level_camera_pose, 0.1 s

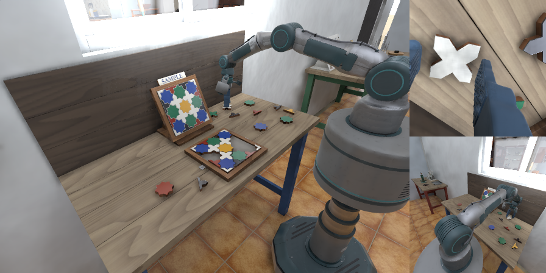R 109 575 1211, -3 98 -18, -17 -18 -97, 62. Base. Camera 611, -2 55 83, 100 4 0
R527644553497598482483482403062 B500500500

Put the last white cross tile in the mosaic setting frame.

R527647553
